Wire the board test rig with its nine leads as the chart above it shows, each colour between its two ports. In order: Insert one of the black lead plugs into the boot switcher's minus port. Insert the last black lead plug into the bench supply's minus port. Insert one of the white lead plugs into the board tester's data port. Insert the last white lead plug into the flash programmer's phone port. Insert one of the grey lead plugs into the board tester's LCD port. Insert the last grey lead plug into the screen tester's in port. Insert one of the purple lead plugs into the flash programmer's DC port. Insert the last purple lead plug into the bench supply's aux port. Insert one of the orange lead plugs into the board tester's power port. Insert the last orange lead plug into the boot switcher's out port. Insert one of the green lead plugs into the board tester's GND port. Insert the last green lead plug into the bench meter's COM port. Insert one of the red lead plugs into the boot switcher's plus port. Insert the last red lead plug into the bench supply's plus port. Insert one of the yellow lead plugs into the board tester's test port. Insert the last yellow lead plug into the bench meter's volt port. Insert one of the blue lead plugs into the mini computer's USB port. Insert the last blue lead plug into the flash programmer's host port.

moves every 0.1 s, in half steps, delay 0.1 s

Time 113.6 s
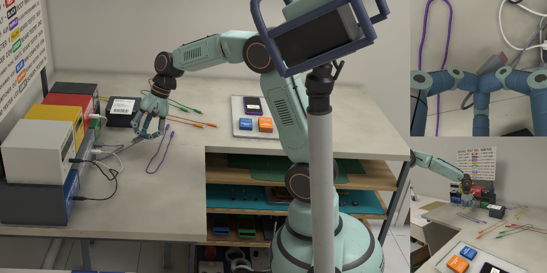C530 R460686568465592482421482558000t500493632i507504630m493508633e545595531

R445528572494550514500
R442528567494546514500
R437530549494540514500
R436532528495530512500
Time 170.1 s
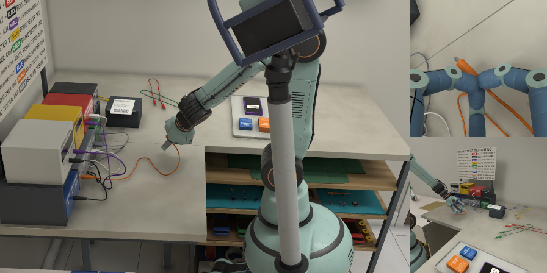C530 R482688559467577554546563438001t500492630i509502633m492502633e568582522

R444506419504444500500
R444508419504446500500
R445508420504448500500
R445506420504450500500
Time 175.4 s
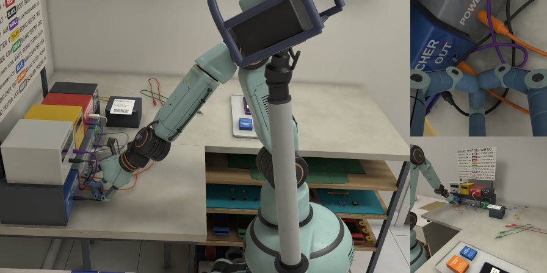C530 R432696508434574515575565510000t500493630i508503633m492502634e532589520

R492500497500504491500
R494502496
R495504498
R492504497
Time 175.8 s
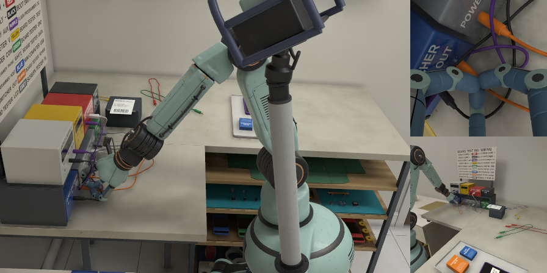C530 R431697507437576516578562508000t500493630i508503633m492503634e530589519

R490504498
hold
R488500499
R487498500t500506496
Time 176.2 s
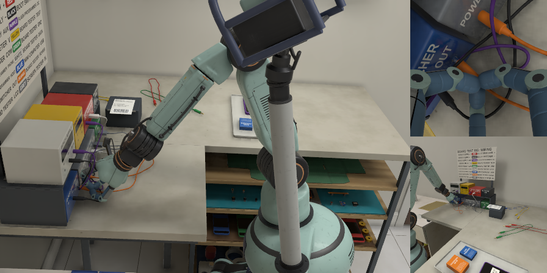C530 R431697507437576516578562508000t500494630i508504633m492503634e530590519

R487498500500500500500
Rt500506496
Rm518491486
hold
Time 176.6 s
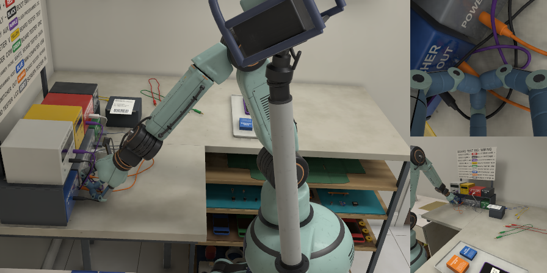C530 R431697507437576516578562508000t500494630i508505634m492504634e530590519

R489500501
R494500501m518490485
R500502500
R507502501
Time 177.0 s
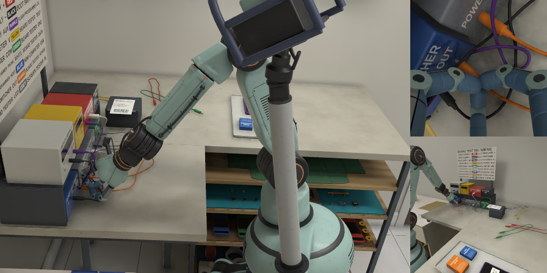C530 R431697507437576516578562508000t500494630i508504634m492504634e530589519

R512502501
R509500500
hold
hold
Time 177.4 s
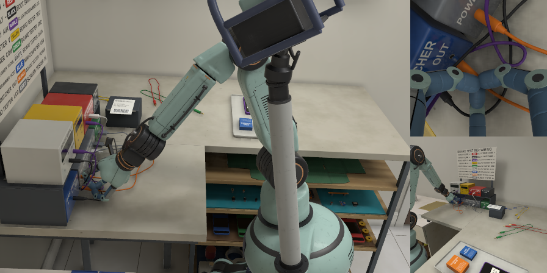C530 R433697507437576516578562508000t500493630i508503634m492503634e531589519

hold
R496496502501498497500
R492492502500498496500
R492494502498498496500
R494500501
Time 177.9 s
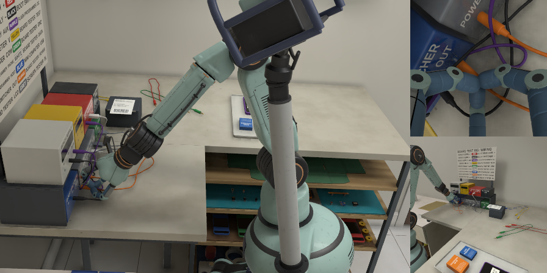C530 R432696507439578515579561509000t500493630i508503634m492503634e532589520

R495504498500500500500
R494506496
hold
R491500500
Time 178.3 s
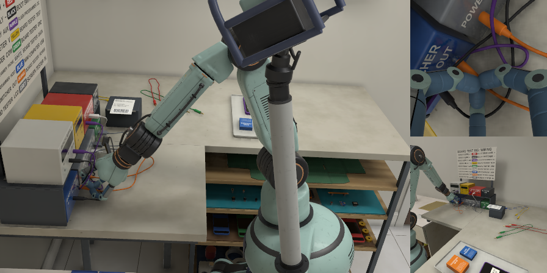C530 R431696507439578515579561509000t500494630i508503634m492503634e531589519

hold
R488498499
hold
hold
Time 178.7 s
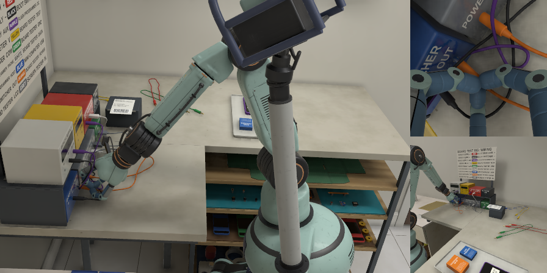C530 R431696507439578515579560509000t500494630i508504634m492504634e531589519

hold
R496500500
R503500501
R507502501
R511502499t500507495
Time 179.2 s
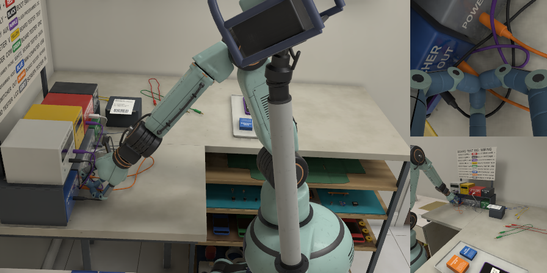C530 R432696507439578515579561509000t500493630i508503634m492503634e531589520

R509500500
hold
hold
hold
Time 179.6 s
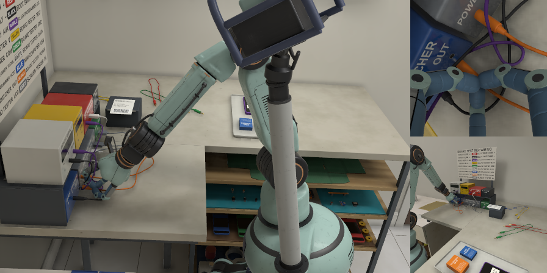C530 R433696507439578515579561509000t500493630i508503634m492503634e532589520

R496496500502498495500
R491494500500498491500
R491498500499498494500
R495502498
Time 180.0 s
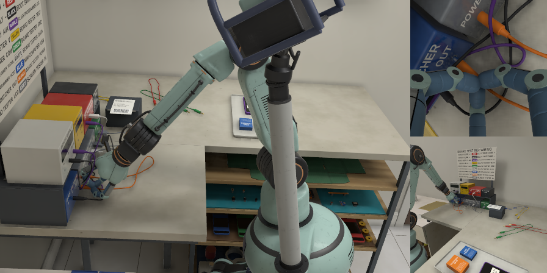C530 R432696507442580514581557510000t500493630i508503634m492503634e531589520

R496504497
R496504497
R495502498
R493500499
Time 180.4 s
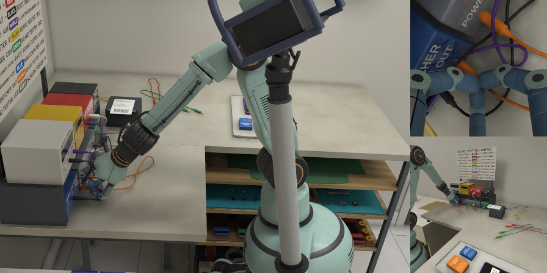C530 R431696507442580514581557510000t500494630i508503634m492503634e531589519

R491500500
R489498501
hold
hold
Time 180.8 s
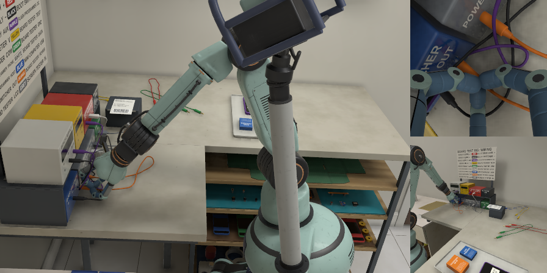C530 R431696507442580514582557510000t500494630i508504634m492504634e531589519

hold
R484500499t500511491i477487478m524487477
R479500499t500514488i473485472m527485471
R473500500t500514488i473484471m528484470
R470500499
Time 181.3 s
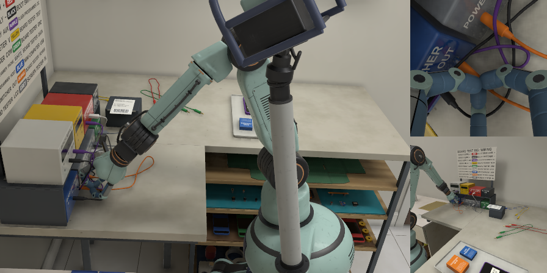C530 R431696507442580515582557510000t500496630i508505634m492505634e530590519

R470500499t500513488i472483471
Rt500513488i472482470m529482469
hold
hold
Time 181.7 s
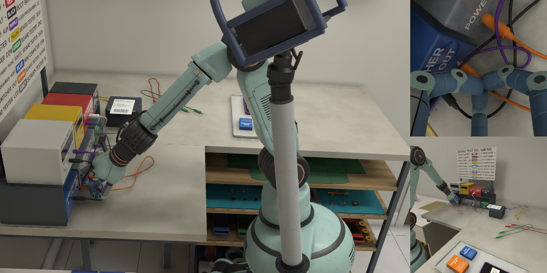C530 R431696507442580515582557510000t500498630i508507634m492507634e530590519

R479502499t500510490i474483475m527483474
R488502499t500508492i476484478m524484477
R496502500t500507493i478485481m523485480
R502500499t500506494i479486483m521487482
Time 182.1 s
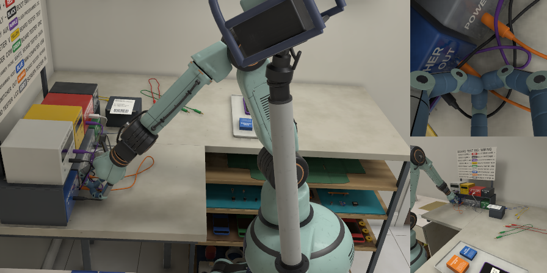C530 R431696507442580514581557510000t500496630i508506634m492505635e530589519

R507500501i480488483m521488483
R512502501t500507494i481489484m520489483
R509502500m519490484
Rt500508494i482491485m519491484
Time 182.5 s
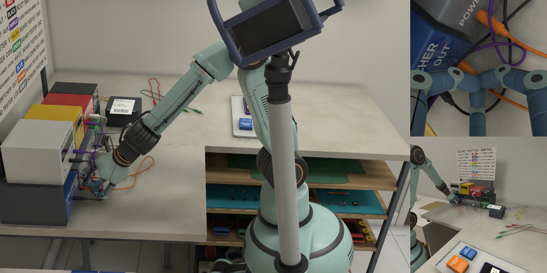C530 R433696507442580514581557510000t500494631i508503635m492503635e532589520

hold
Rt500508494
R500498500m518491485
R500486500t500507495i483491486
R500478500
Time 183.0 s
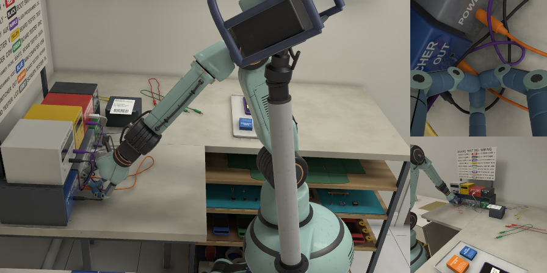C530 R433695507442580514581557510000t500494631i508503635m492503635e533589520

R500488500
R498506501
R500518500
R502522499
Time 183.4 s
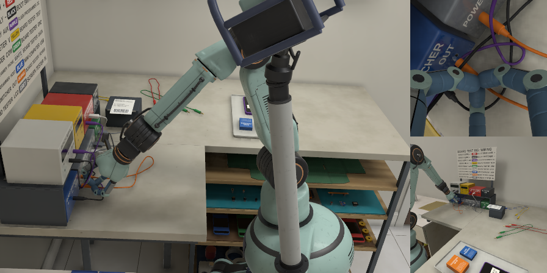C530 R433695507442580514581557510000t500493631i508503635m492503635e533589520

R502514499
hold
hold
R516502501
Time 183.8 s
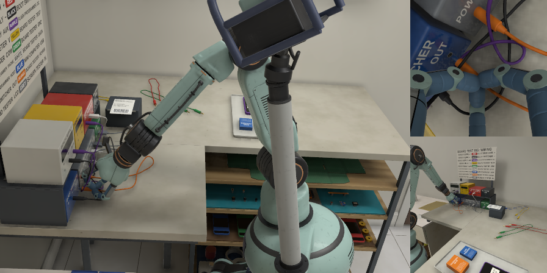C530 R433697507442580514581557510000t500493631i508503635m492503635e532589520

R531504500
R536504500
R534504501
R521502501
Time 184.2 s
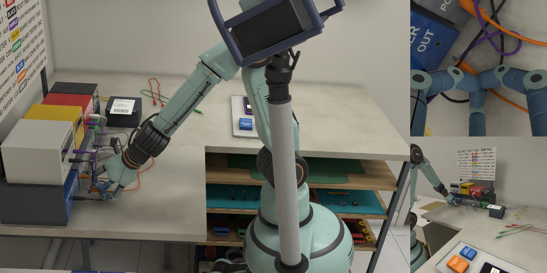C530 R440698507442580514581557510000t500493631i508503635m492503635e536587521

hold
hold
hold
R521500498
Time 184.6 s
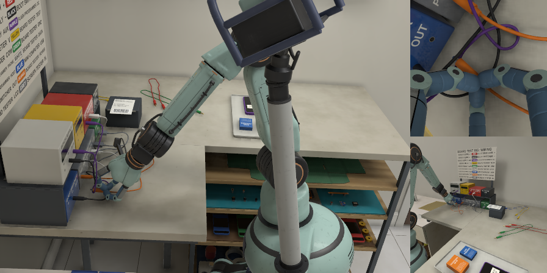C530 R441698507442580514581557510000t500493631i508503635m492503635e537587521

R542498499
R552494496
R550494493
R530494479
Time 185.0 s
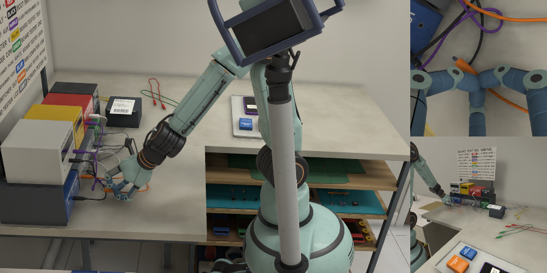C530 R451697506442580514581557510000t500493631i508503635m492502635e544585523

R505496466
R478498473
R458500487
R450500498
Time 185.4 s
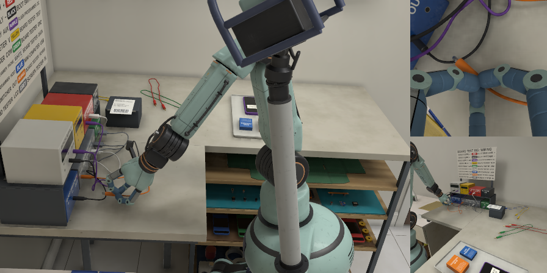C530 R448696501442580514581557510000t500493631i508503635m492503635e541586521

R450502503
R457502513
R465504520
R474506524
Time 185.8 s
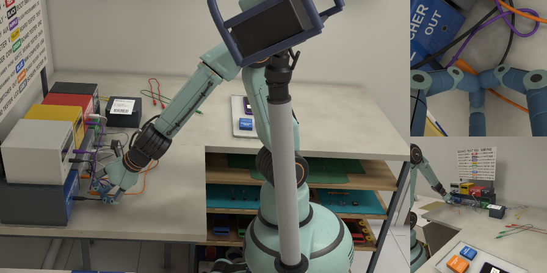C530 R438697504442580514582557510000t500493631i508503635m492502635e534588520

R479506521
R487502515
hold
hold
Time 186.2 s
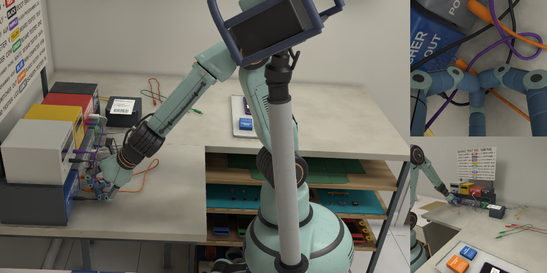C530 R435697507442580514581557510000t500493631i508503635m492502635e533589520

hold
R493500499499502498500
R488498499
R491498500
hold
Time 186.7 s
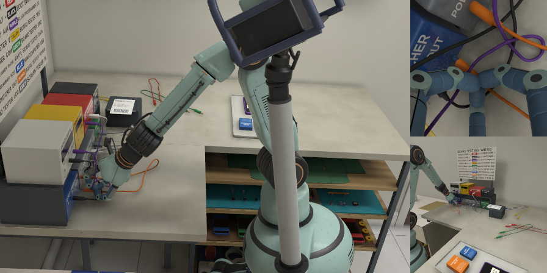C530 R434697507443581514582556509000t500493631i508503635m492503635e532589519

R500500500
hold
R500500500501500497500
hold
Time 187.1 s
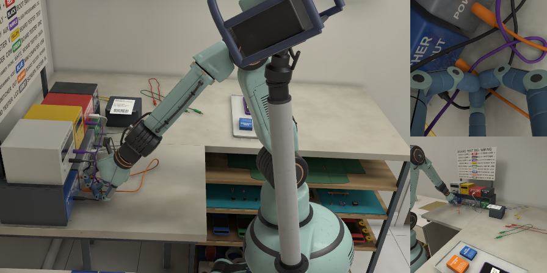C530 R434697507443581515582556509000t500493631i508503635m492502635e531589519

R498500501
hold
hold
hold
R494496501t500509494i482491484m519491484
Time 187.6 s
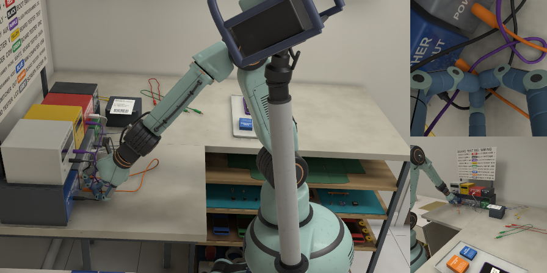C530 R434697507444581515583556510000t500493631i508503635m492502635e531589519

R489492501i481491484
R491498500
R495504498m519491483
R494506496
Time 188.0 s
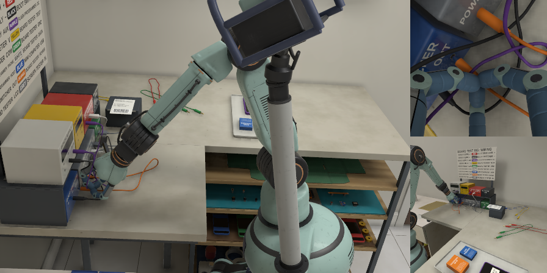C530 R432697507444581515583556510000t500493631i508503635m492503635e530590519

R494508496
R495506498
R494502501
R492498502
